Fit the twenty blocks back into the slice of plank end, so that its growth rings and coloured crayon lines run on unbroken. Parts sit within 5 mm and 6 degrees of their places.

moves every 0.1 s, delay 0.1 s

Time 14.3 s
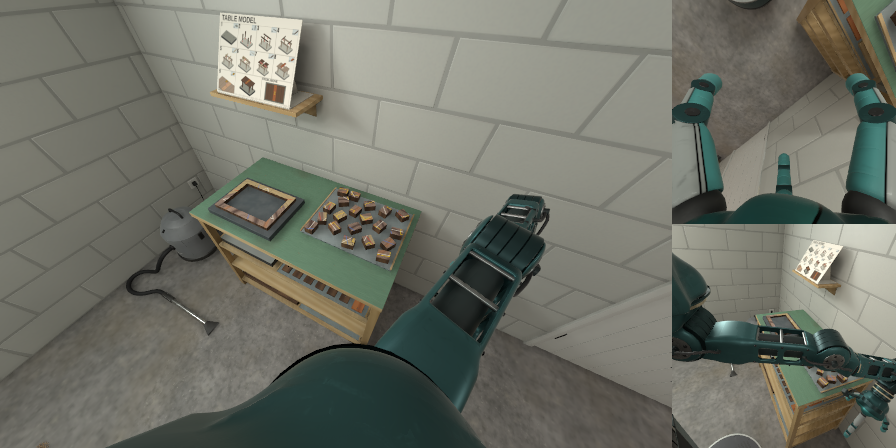C549 R609651328500600500520500598148t500416653i573542653m427542653e567574302

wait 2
R500500502500501499500
R500501506500502497500
R500502511500502495500
R499502515501503492500
R499501520502505490500
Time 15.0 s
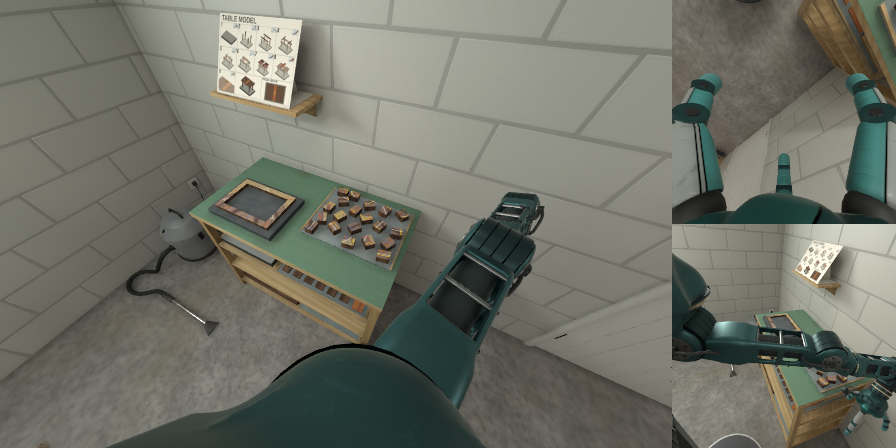C549 R609652332509600501524497597148t500416653i573542653m427542653e564576304

R498500523502507488500
R497502526502508487500
R496500531503508485500
R493499534505509484500e481510515
R491497536506511483500
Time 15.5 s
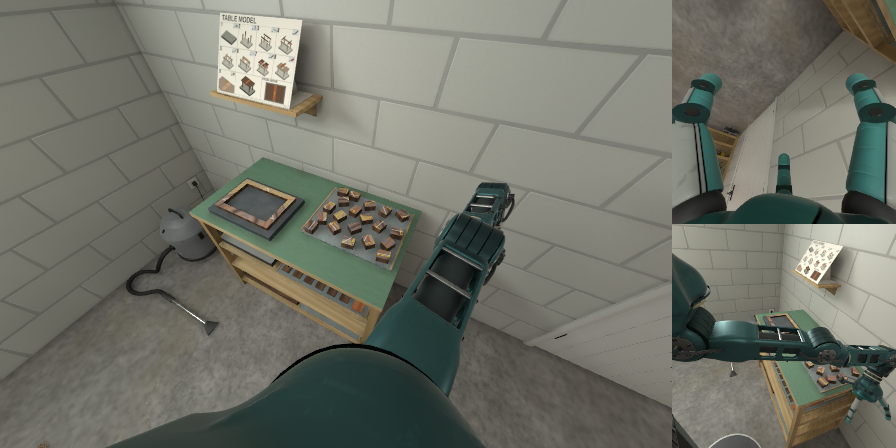C549 R608652346531595503534486593148t500416653i573542653m427542653e556580310

R487496537507512482500
R483496538509513481500
R479493539511515481500
R474492537512516481500
R470490536513517481500
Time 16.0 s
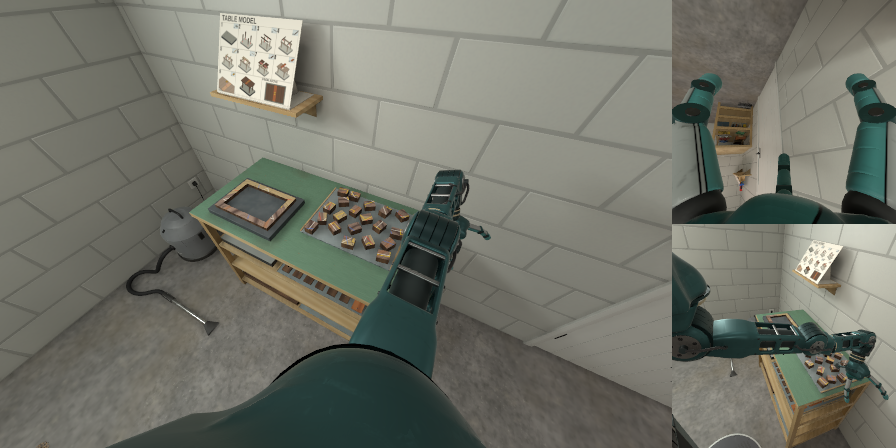C549 R600649365561579505547459578148t500416653i573542653m427542653e543586318

R464491534515518482500
R458489531517519484500
R452491527519519486500
R448491523520519487500
R443492519521520489500
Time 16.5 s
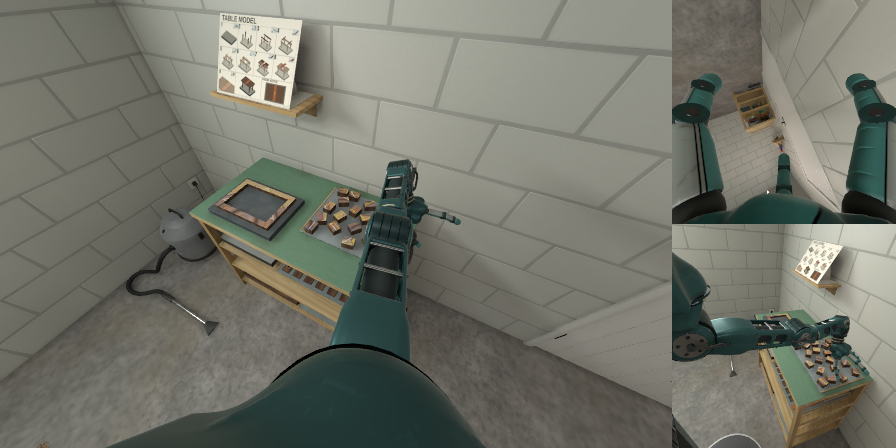C549 R578643379581558501552426544148t500416653i573542653m427542653e524593322

R437493516522520491500
R431495513523520494500
R424497511524519497500
R417496510525518500500
R408497509526515504500
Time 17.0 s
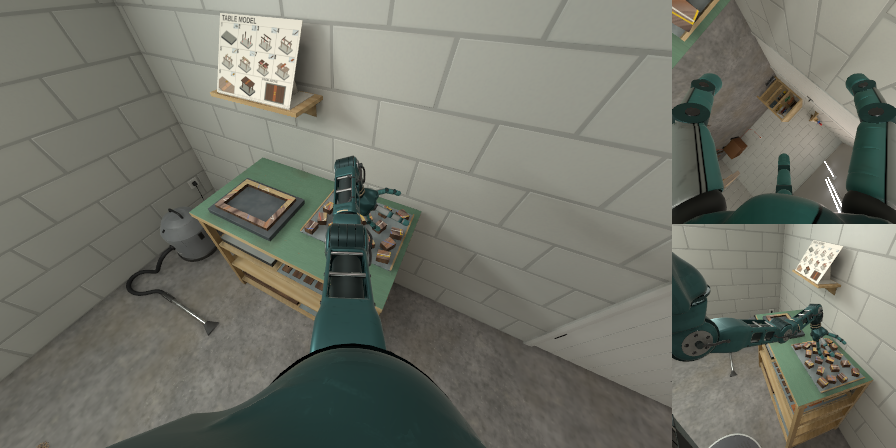C549 R537640387585552494551415486148t500416653i573542653m427542653e503600322

R397496508527512508500
R387493507527509513500
R380489504526505517500
R381485500524501520500
R385483494520497521500
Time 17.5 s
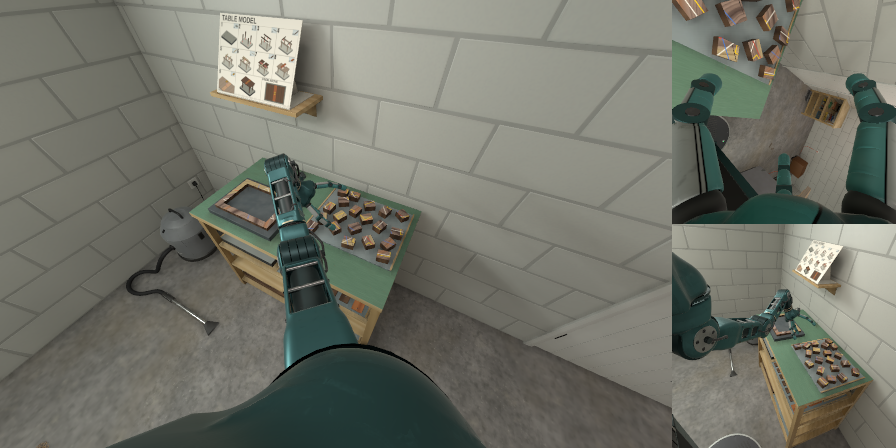C549 R479636390568572514567447448148t500416653i573542653m427542653e478604315

R392481487517496521500
R399481481514495521500
R409481477511495521500
R419481475508494519500
R430482474506495517500
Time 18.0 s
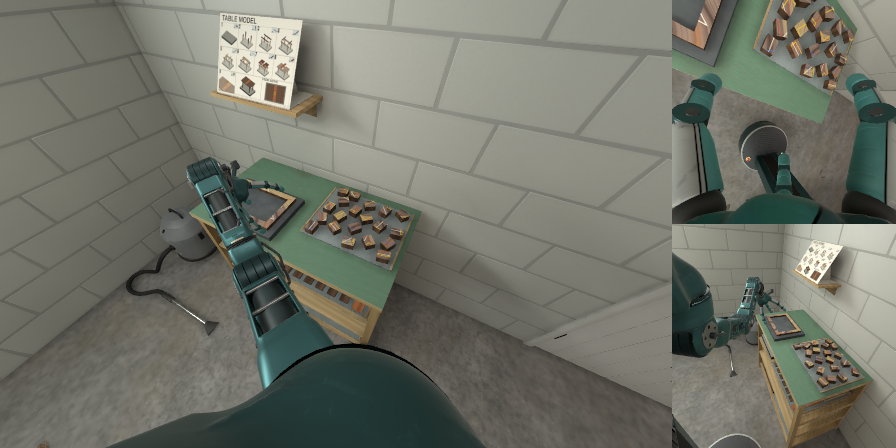C549 R430627380538586536584485448148t500416653i573542653m427542653e460605305

R441484474505495515500
R453486477504496513500
R464489481502496510500
R475492486501497507500
R485496492500499504500
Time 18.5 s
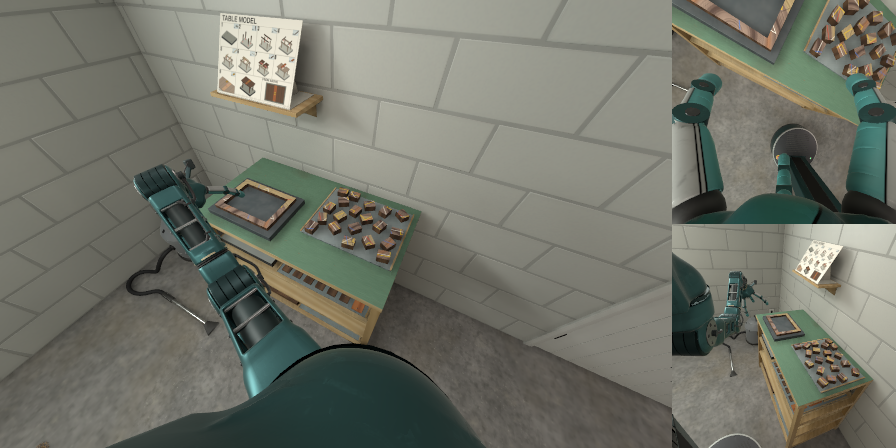C549 R410621370520589541588502453148t500416653i573542653m427542653e452606298

R494498496500500502500
hold
R501500500
hold
hold
B500500505
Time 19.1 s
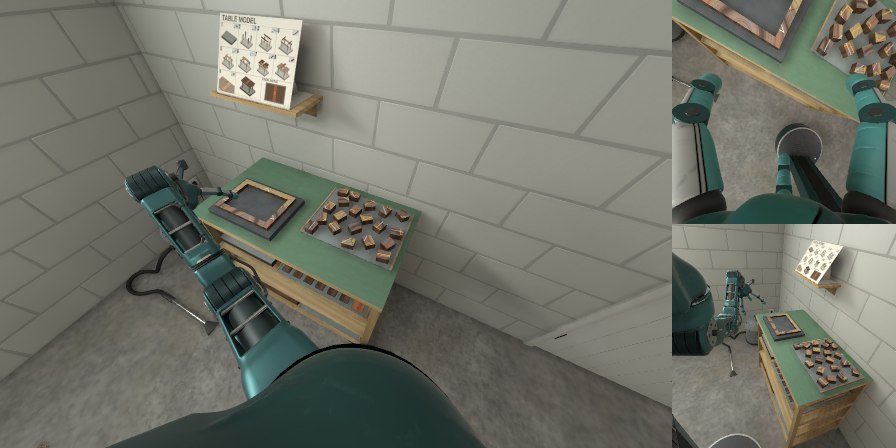C549 R408621369518589541588504453148t500416653i573542653m427542653e452606297

B500500513
B500500525
R499500499 B500500536
B500500546
R498500499 B500500555
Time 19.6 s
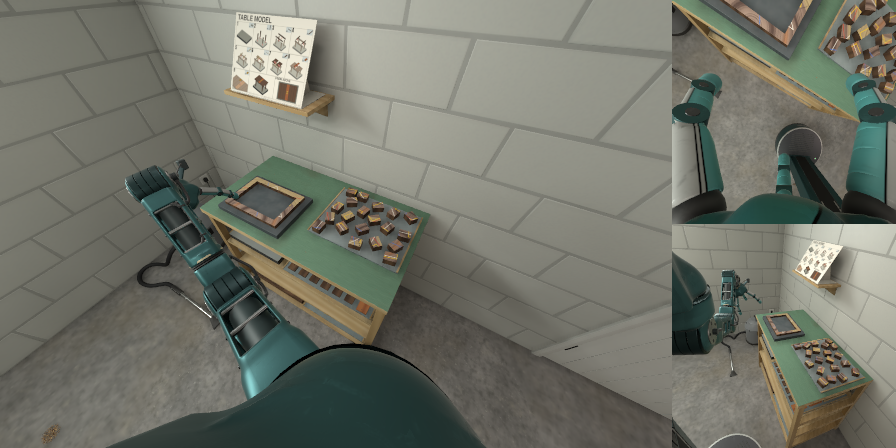C549 R408621369518589541588504453148t500416653i573542653m427542653e450606296

B501500563
R499500499500499500500 B501500571
B500500576
B500500580
B500500584
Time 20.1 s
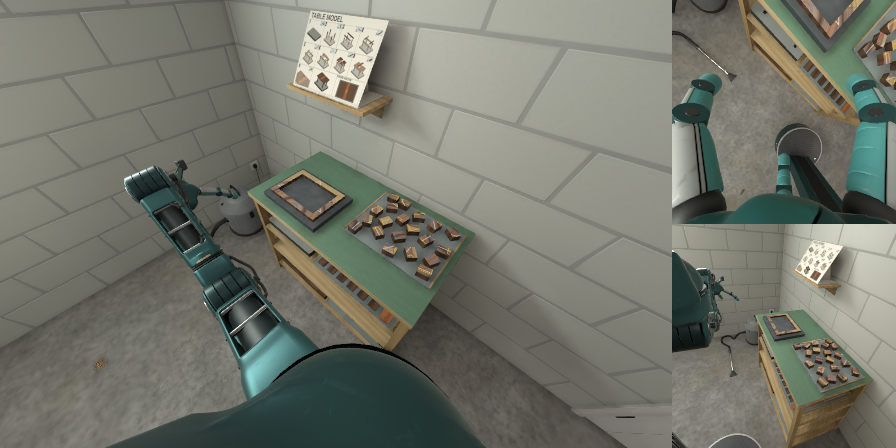C549 R407621369518589541588504453148t500416653i573542653m427542653e449606295

B501500585
B500500586
R500499500 B501500584
B500500582
B501500577
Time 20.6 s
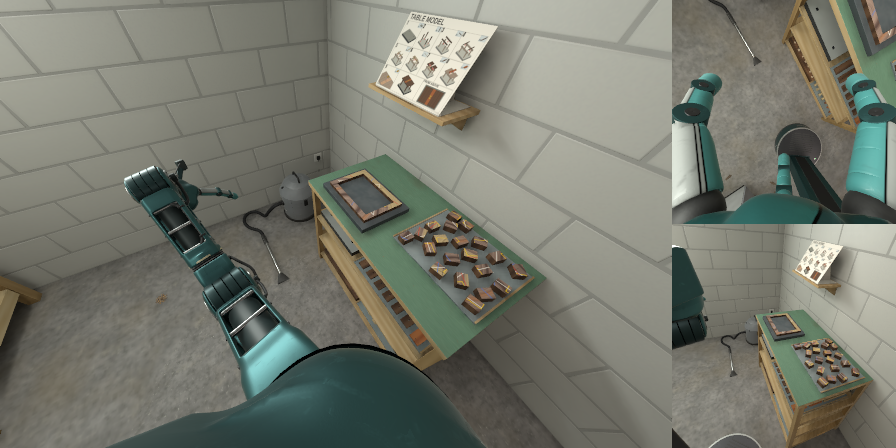C549 R407621369518589541588504453148t500416653i573542653m427542653e449606296

B500500572
R501500500 B500500565
B500500557
B500500548
B500500538
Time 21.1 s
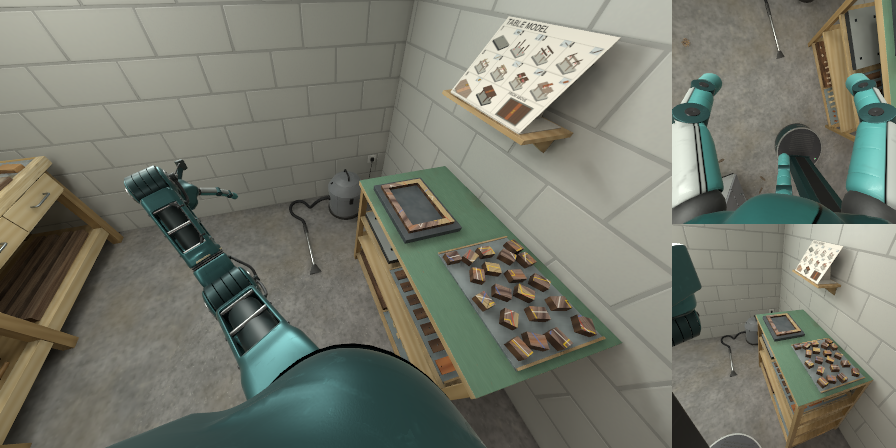C549 R407621369518589542588504453148t500416653i573542653m427542653e451606297

R502500501 B500500527
B501500516
R503500501500501500500
R502500501 B507500502
B516500501
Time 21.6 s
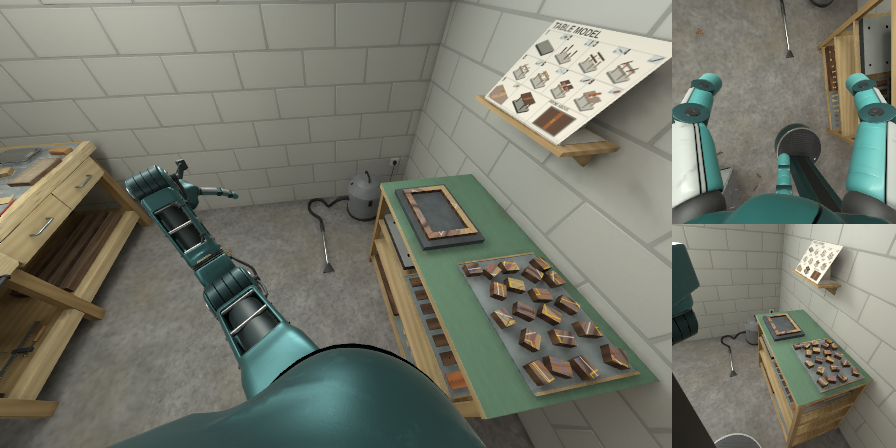C549 R408621369519589541588504453148t500416653i573542653m427542653e452606298

B528500503
B538500504
B548500506
B556500507
B563500508
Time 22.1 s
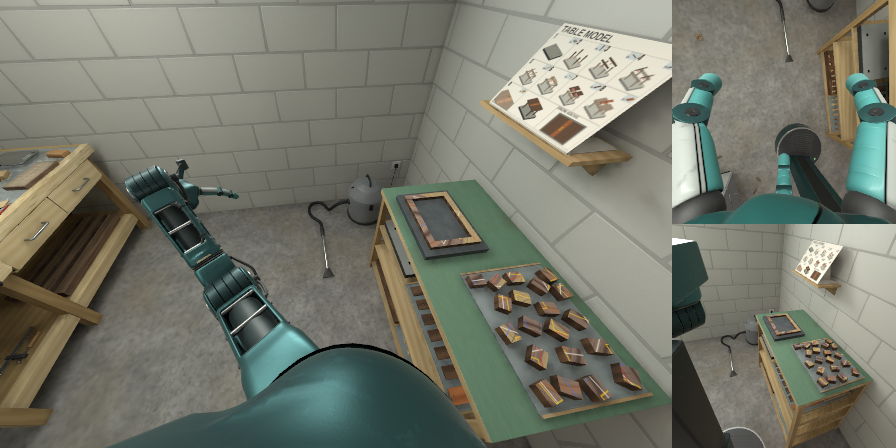C549 R408621369519589542588504453148t500416653i573542653m427542653e452606301

B568501509
B571501509
B572501508
B572500507
B571501508
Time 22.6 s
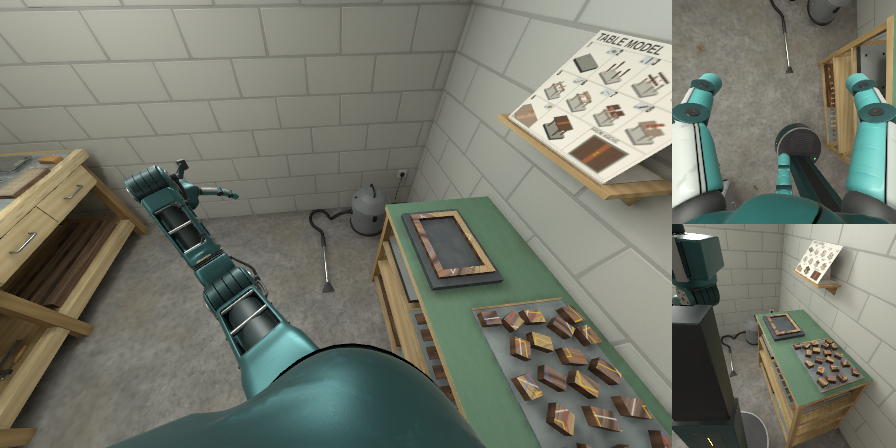C549 R408621369519589541588504453148t500416653i573542653m427542653e452606297

B567501508
B561500507
B554500505
B546500505
B536500505
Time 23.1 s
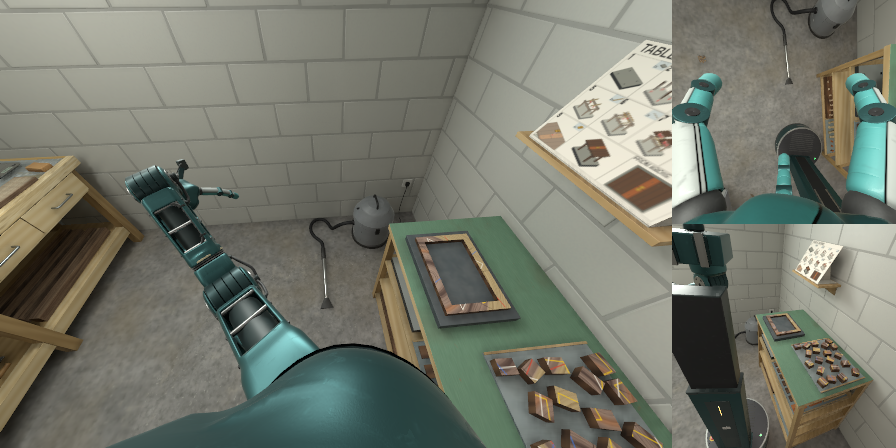C549 R408621369518589541588504453148t500416653i573542653m427542653e451606296

B526500503
B515500502
B505500500
B500500493
B501500485
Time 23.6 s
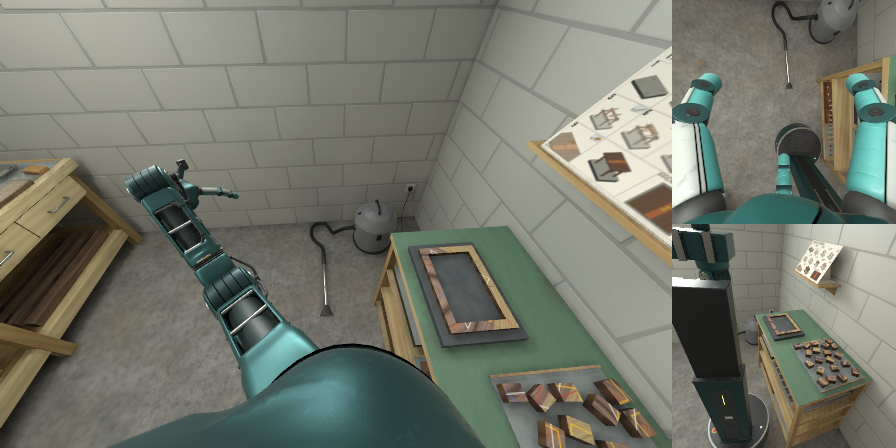C549 R408621369519589541588504453148t500416653i573542653m427542653e452606297

B503500476
R502501503 B504500468
B504500459
R502500503 B505500452
B506500446
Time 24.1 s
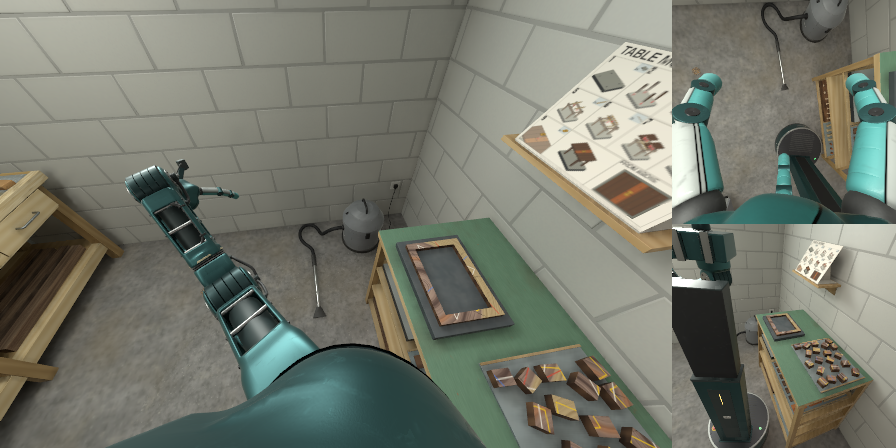C549 R408621369519589541588504453148t500416653i573542653m427542653e452606297

B507500439
R501500499 B508500433
B508499427
R502501502 B509499422
B510499419
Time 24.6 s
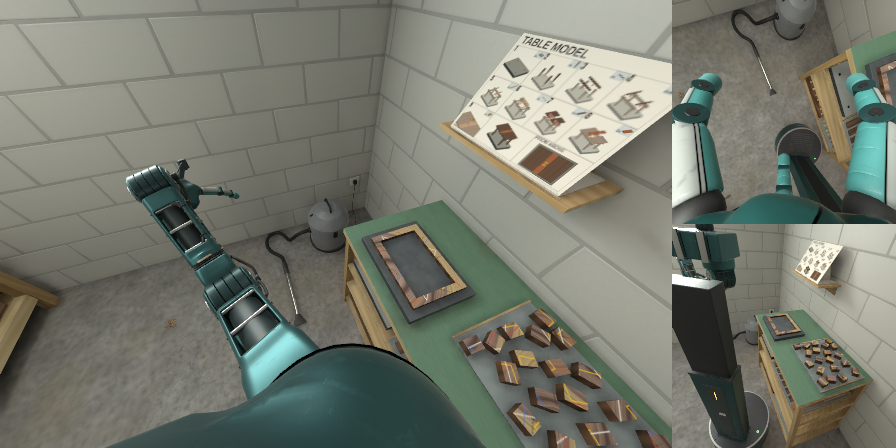C549 R408621369519589541588504453148t500416653i573542653m427542653e454606299

B510499417
B510499414
B510499411
B510499411
B510499411
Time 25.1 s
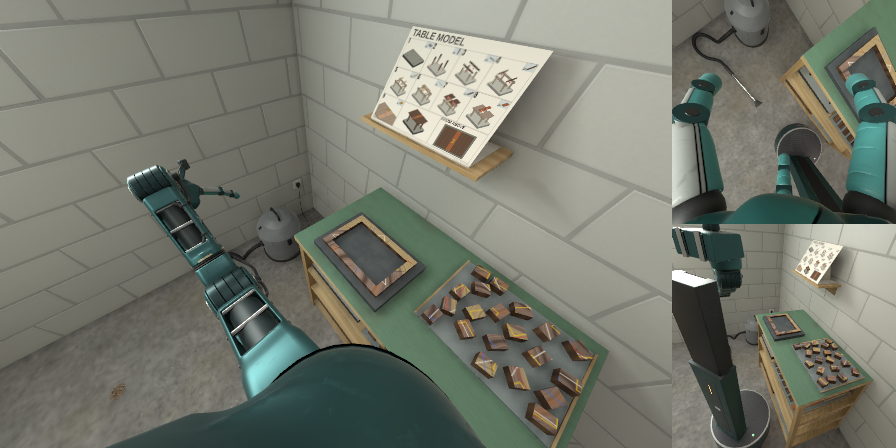C549 R409621370519589541588504453148t500416653i573542653m427542653e455606300

B510499412
B510499414
B510499417
B509499420
B509499424
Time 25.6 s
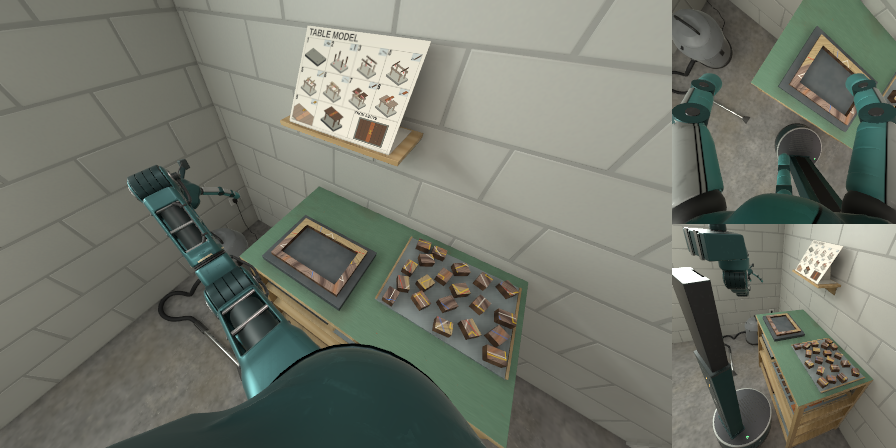C549 R409621369519589541588504453148t500416653i573542653m427542653e454606299

B508499429
B508499435
B506499441
B506499448
R499499499 B505500455
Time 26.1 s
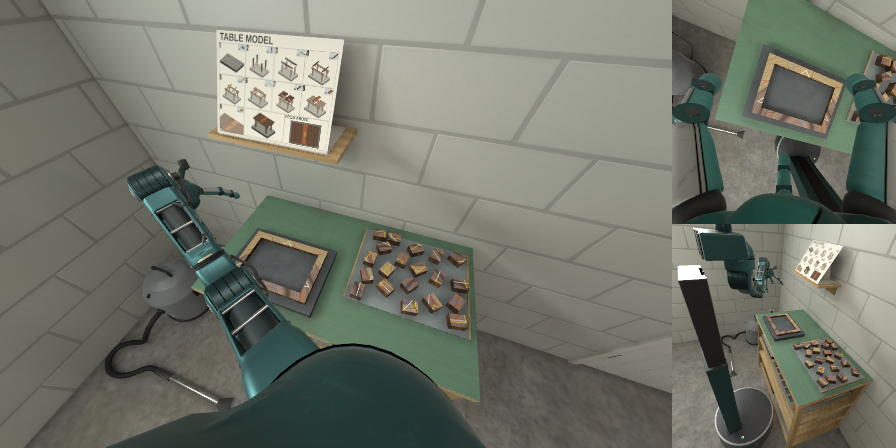C549 R409621369518589541588504453148t500416653i573542653m427542653e453606298

B504500463
R499500499 B503500470
R499500499 B503500478
B502500487
R499500499
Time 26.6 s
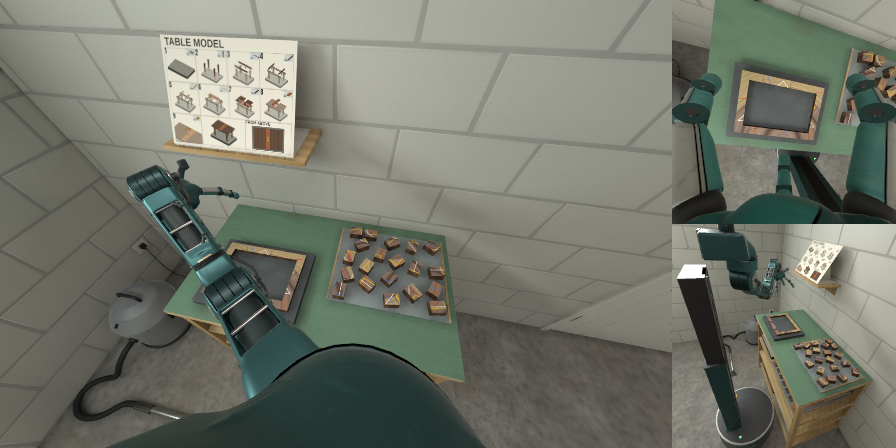C549 R408621369518589541588504453148t500416653i573542653m427542653e452606298

hold
hold
hold
hold
hold
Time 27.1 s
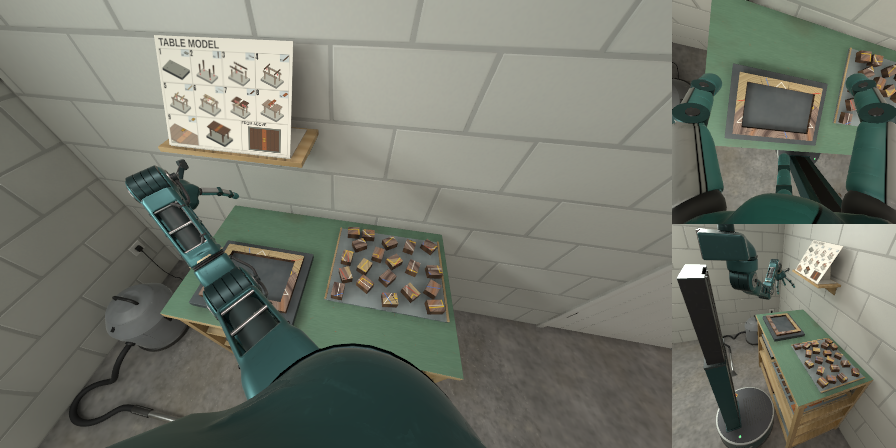C549 R408621369519589541588504453148t500416653i573542653m427542653e452606298

hold
R500505500e500505500
R500511499e500511500
R500519499e500518500
R500524500e501522499
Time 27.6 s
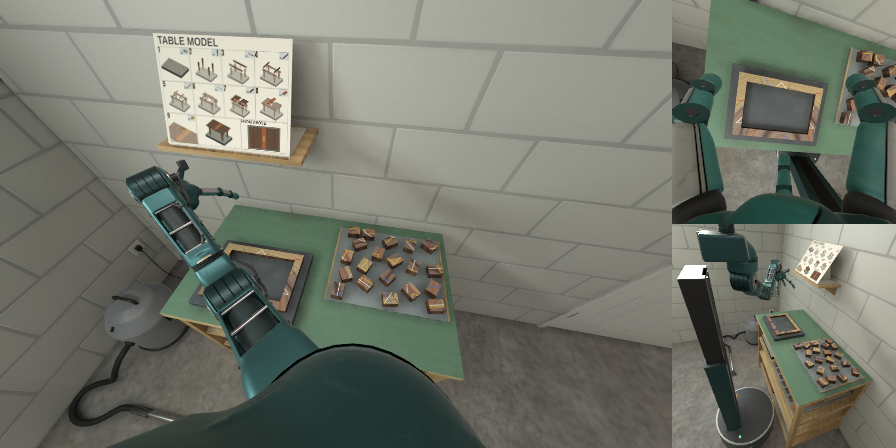C549 R408621369519589541588504453148t500416653i573542653m427542653e452607297

R500525501e501523499
R500524501e501522500
R500522500e500522500
R501522499e500522500
R500519500e500521500
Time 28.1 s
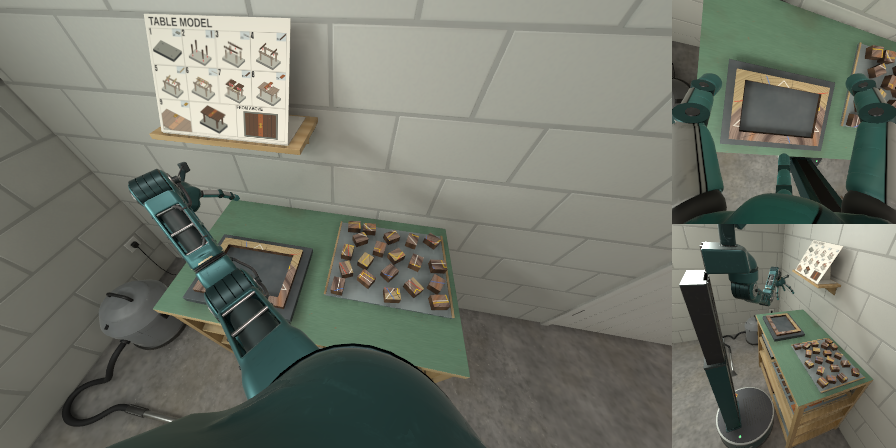C549 R408623369519589541588504453148t500416653i573542653m427542653e452607297

R500521500e500521500
R500521500e500521500
R500520500e500521500
R500520500e500521500
R500520500e500521500
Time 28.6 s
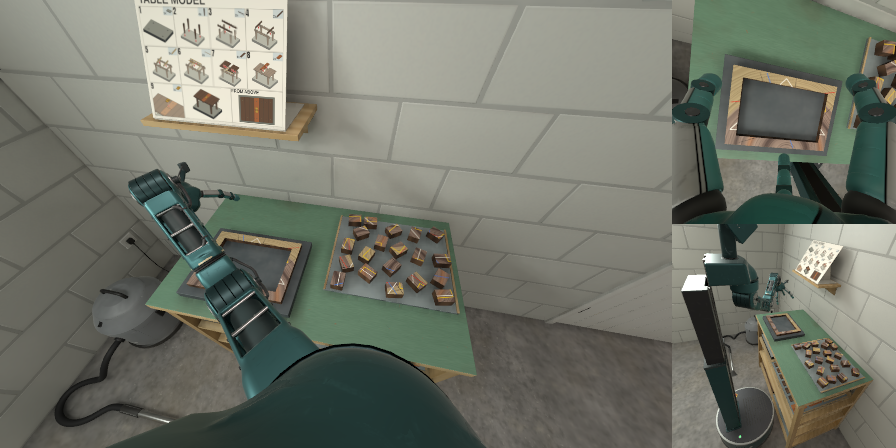C549 R408622369519589541588504453148t500416653i573542653m427542653e452608297

R501520500e500521500
R500516500e499519501
R500509500e499512501
hold
hold
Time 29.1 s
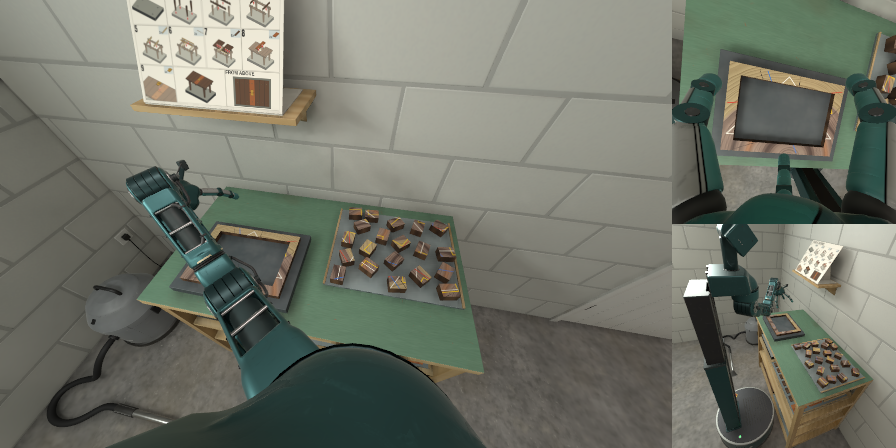C549 R408621369519589541588504453148t500416653i573542653m427542653e452606297

hold
hold
hold
R506502502499501501500
R515502503498503501500
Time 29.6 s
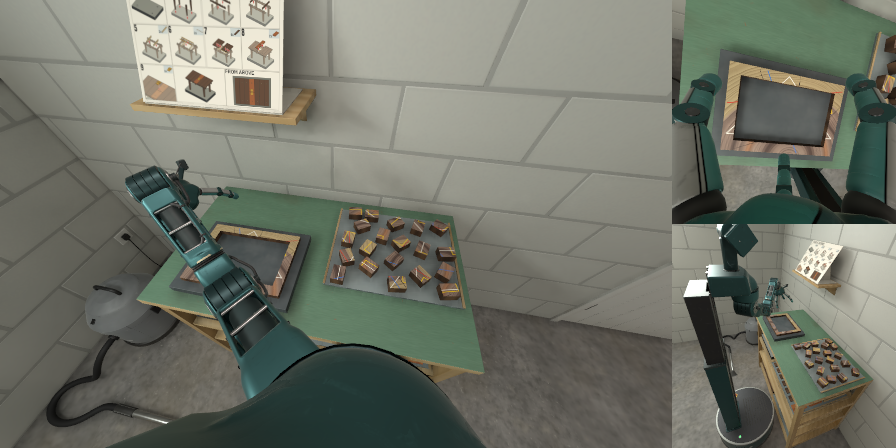C549 R409621369518589541588504452148t500416653i573542653m427542653e452606298

R529504506497505502500
R541506508497507503500
R555508510496510505500
R565507510496512506500
R570507509497512506500
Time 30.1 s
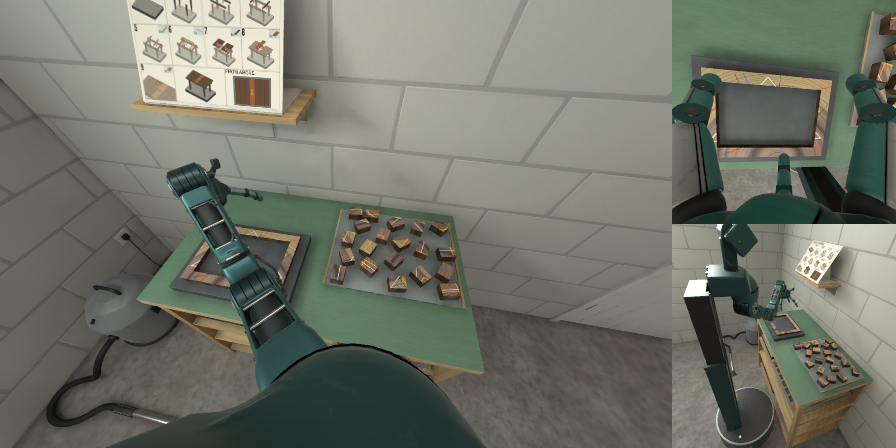C549 R431624373517593533580507440148t500416653i573542653m427542653e464614301

R571507506498512506500
R571506503498512506500
R571506501499513505500
R571505499501513505500
R571505497502513505500
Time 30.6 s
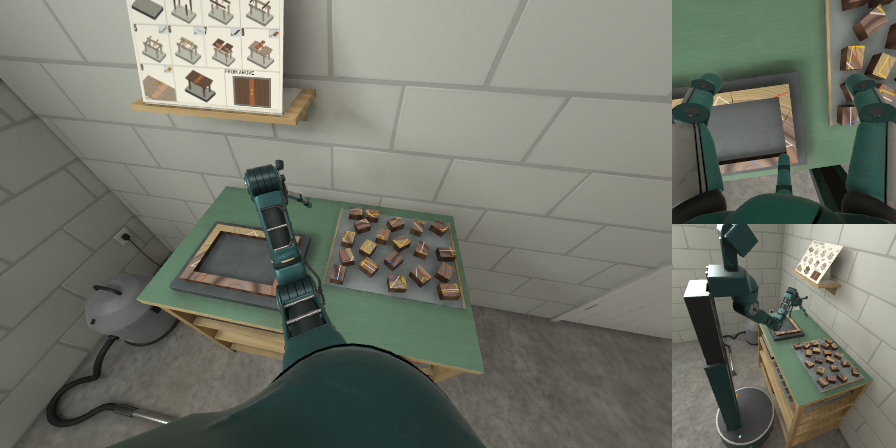C549 R467627374514595529564514424148t500416653i573542653m427542653e485624302

R571503494503513505500
R571503491504514504500
R570502489505514504500
R567501487506514503500
R559500486506512502500
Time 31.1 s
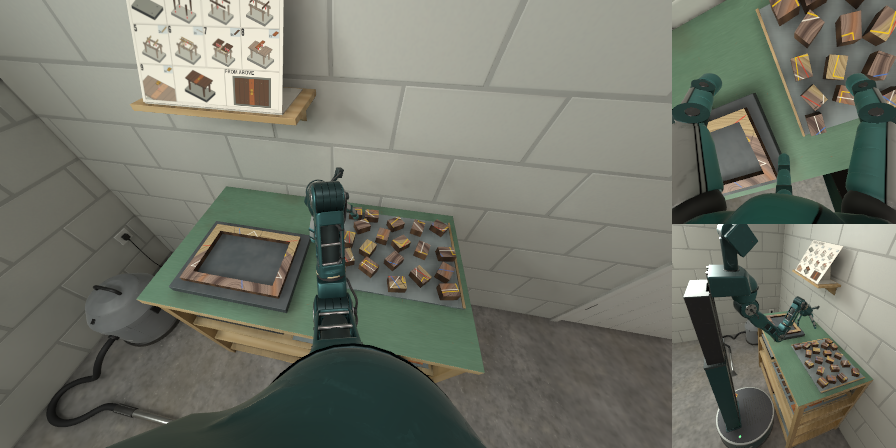C549 R506628369513593534541527413148t500416653i573542653m427542653e503632296

R549500487505510501500
R533500490504508500500
R520500494502505500500
R509500497
R503500500500501500500
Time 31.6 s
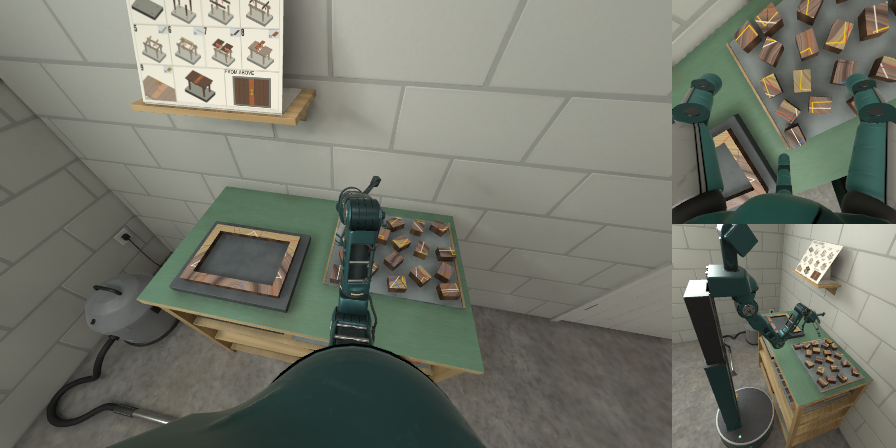C549 R519628365515591537532531411148t500416653i573542653m427542653e511635291

hold
hold
hold
R505500502499499499500
R512501505497497497500
R524503510493494496500
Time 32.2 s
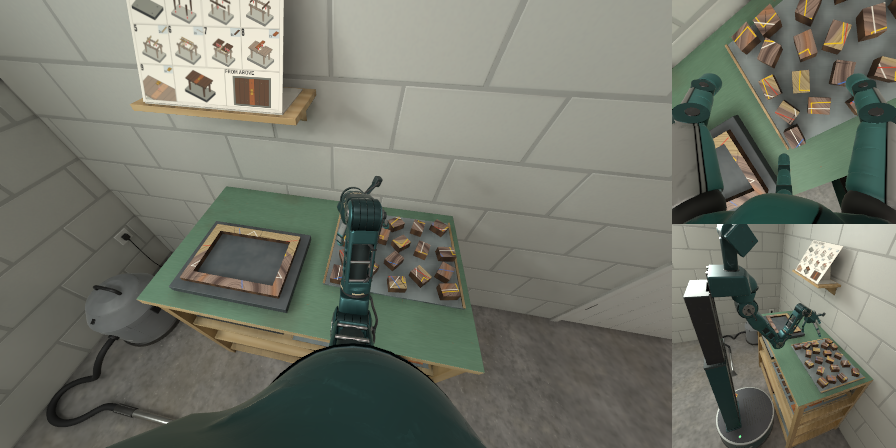C549 R521628366517592536534529410148t500416653i573542653m427542653e512635292

R535504514490491495500
R549504517488488494500
R558503517488484494500
R565501515488481496500
R566500512490480498500
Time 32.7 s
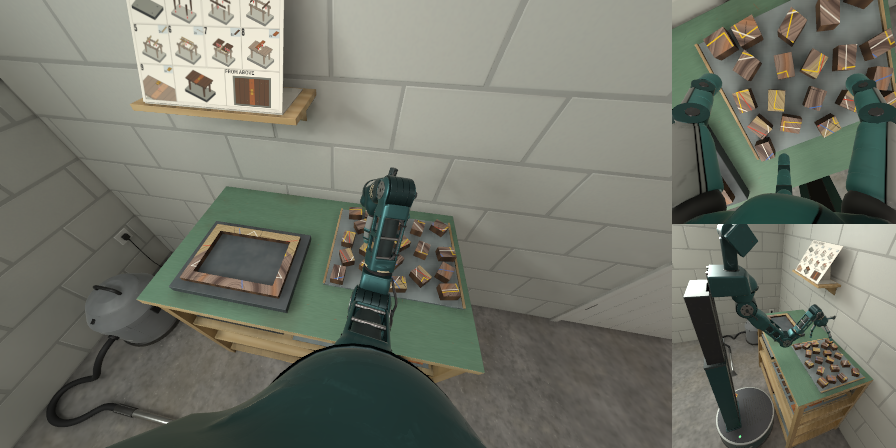C549 R546630374519596521556507418148t500416653i573542653m427542653e527622303

R566498508494479499500
R562498505497480501500
R553497502499483502500
R542497499501487502500
R528498499502491501500
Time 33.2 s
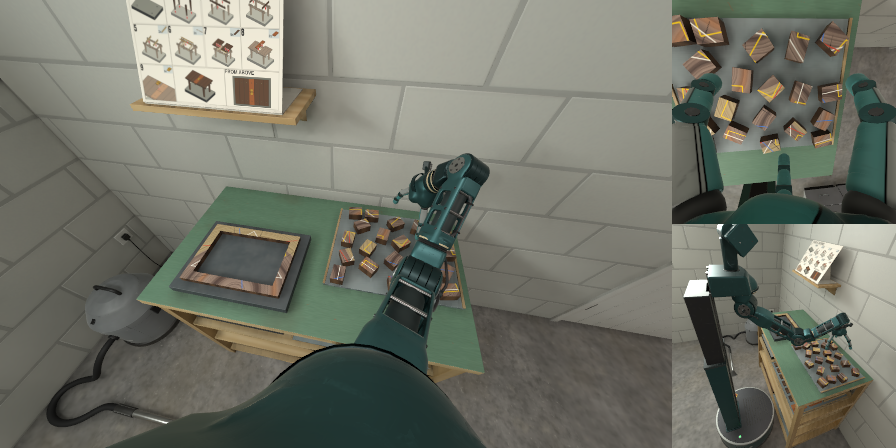C549 R572629376511597519578503437148t500416653i573542653m427542653e548604306

R517499499502495500500
R507499500501498500500
hold
hold
hold
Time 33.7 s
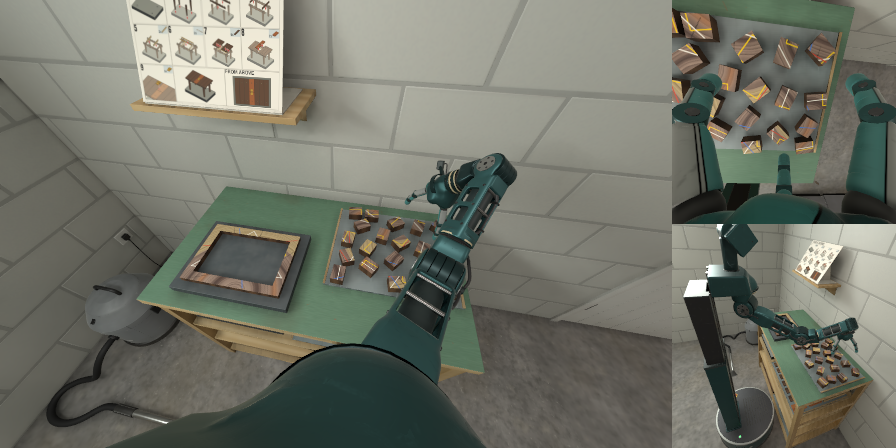C549 R579629376509597522582505443148t500416653i573542653m427542653e551601305

hold
R495501500498501502500t500505500i495497500m505497500
R488502500496503505500t500511500i491495500m509495500
R476504500491506509500t500511500i490494500m510494500
R464506499486509513500t500509500i491495500m509495500
R451507498480513516500t500506500i491495500m509495500
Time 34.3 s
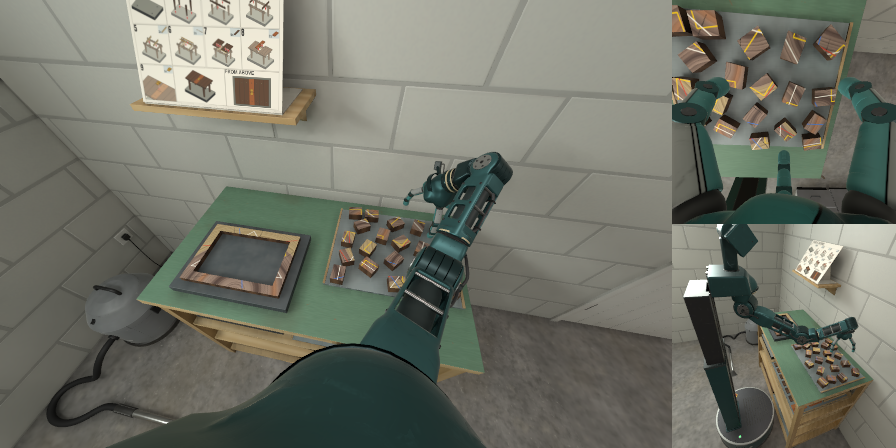C549 R570630375499599510576507436127t500428653i562536653m438536653e549599308

R443507496477516518500t500505500i491495500m509495500
R439506496474517519500t500506500i491495500m509495500
R440506495474517517500t500507500i491495500m509495500
R447504495476515514500t500508500i490494500m510494500
R457503495480513510500t500508500i490494500m510494500
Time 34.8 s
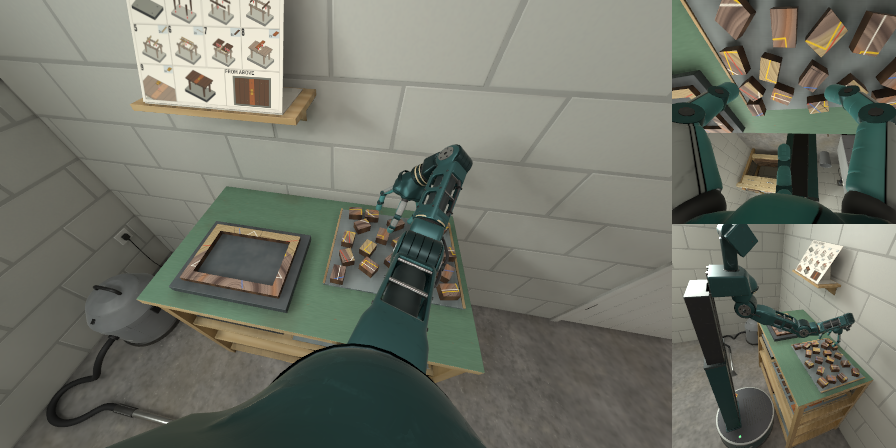C549 R542633372470592476556496417102t500437653i550529653m450529653e540596315

R470501497486509507500t500508500i490494500m510494500
R482502498491506504500t500508500i490494500m510494500
R492501499t500508500i496497500m505497500
Rt500508500i495497500m505497500
Rt500511500
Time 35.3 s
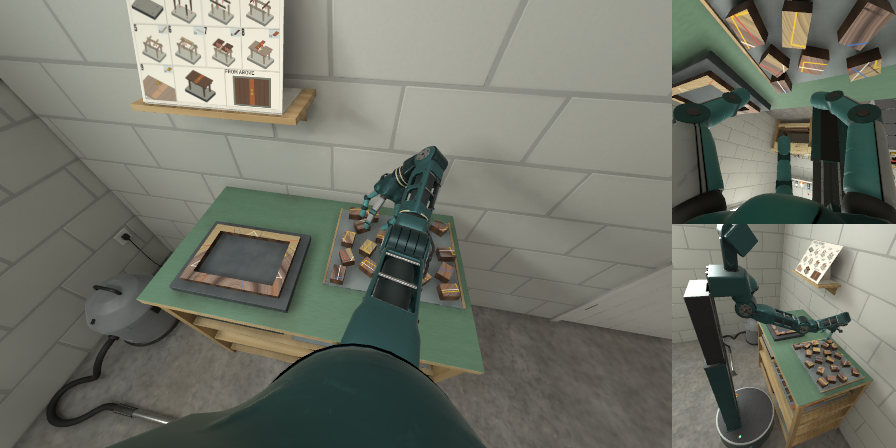C549 R531634371459583463547485413073t500451653i537522653m463521653e536595317

Rt500502499i496497499m504497499
Rt500510498i485491496m515491496
Rt500504500i499500500m501500500
R500504500t500508499i493496498m507496498e500504500
R500511500t500500501i507504502m493504502e500512500
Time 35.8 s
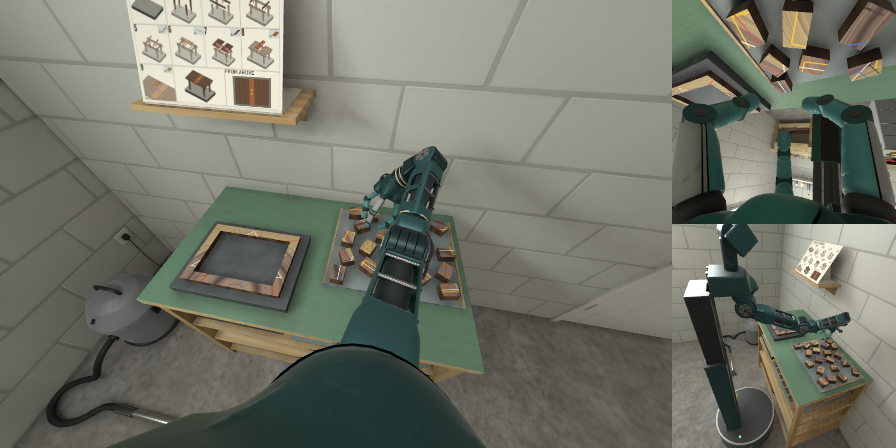C549 R531634371459583464547485413054t500461652i529517651m471517651e536596317

R500520500i505503501m495503501e500520500
R500525500e500524500
R500528500e500524499
R500524500e500521500
R500520500e500520500
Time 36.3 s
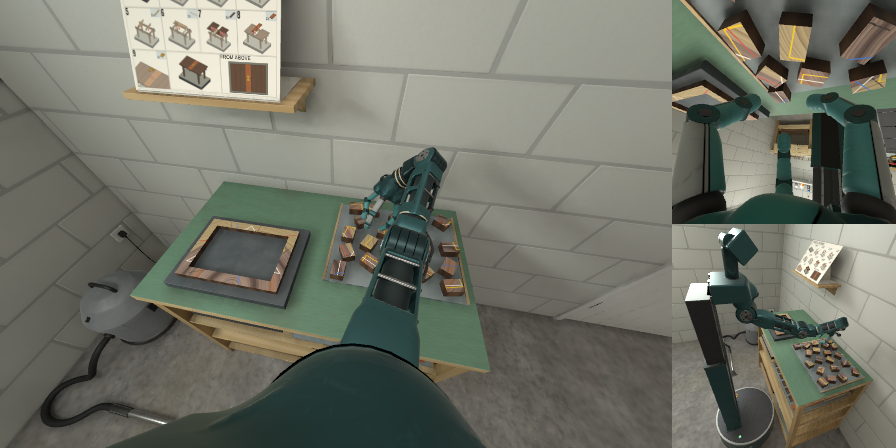C549 R531636371459583463547485413062t500460653i534520652m466519652e536597317

R500519500e500520500
R500519500e500520500
R500520500e500520500
R500519500e500520500
R500516500e500519501
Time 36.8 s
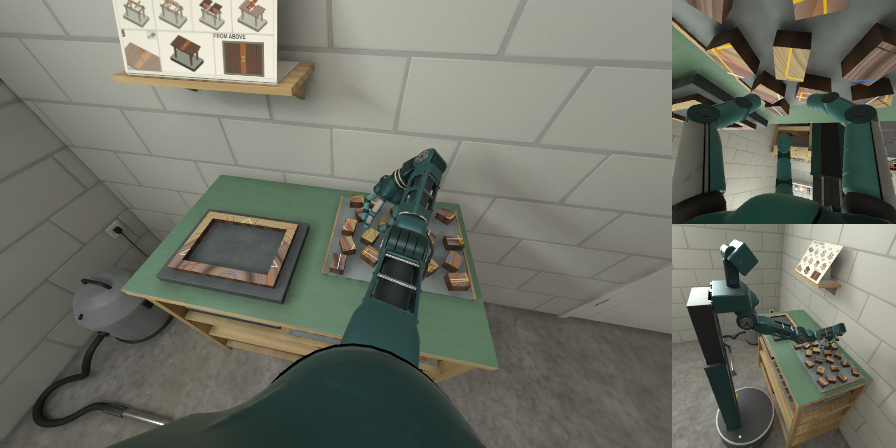C549 R531636371459583464547485413062t500460653i534520652m466520652e536596317

R500509500e501514501
hold
hold
hold
hold
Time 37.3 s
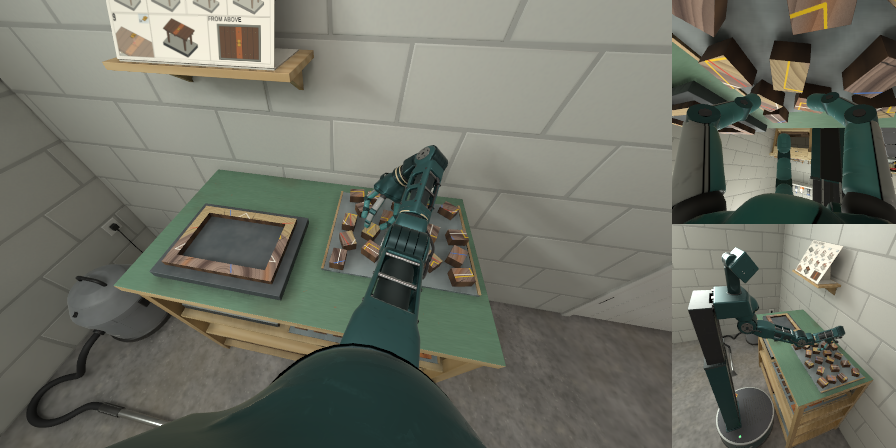C549 R531633371459584464547485413062t500460653i534520652m466520652e536595317

R500502500
R500508500
R500513500
R500512500
R500507500
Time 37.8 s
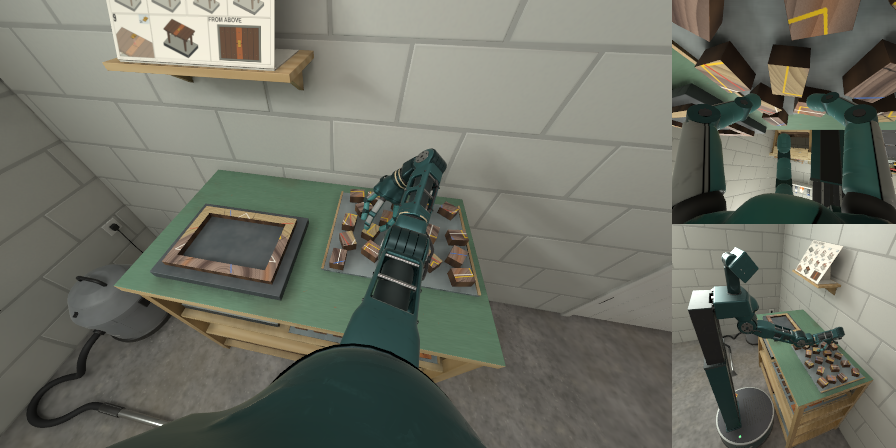C549 R531637371459583464547485413062t500460653i534520652m466520652e536596317

hold
R500502500
hold
hold
hold
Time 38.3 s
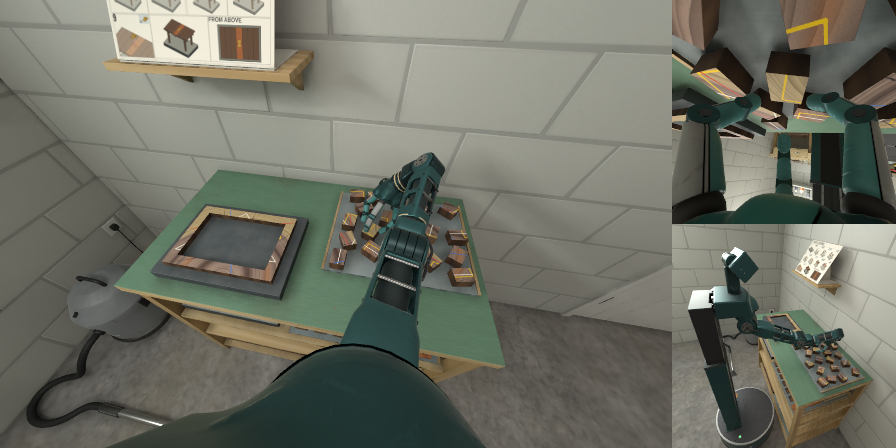C549 R531638371459583464547485413062t500460653i534520652m466520652e536597317

R499505499500500501500
R499511498
R499515498
R500513499
R500509500
R500505500500501500500
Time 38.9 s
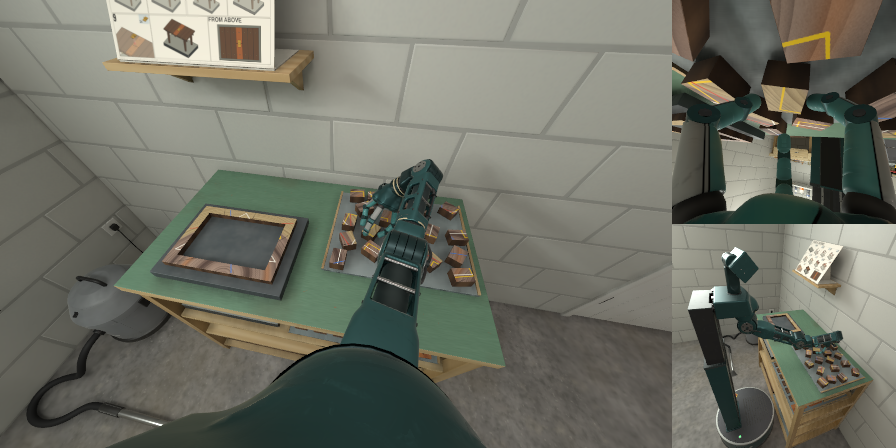C549 R530644370458583463547485413062t500460653i534520652m466520652e536599316

R500502500
hold
hold
Rt500507500i495497500
hold
Rt500505500
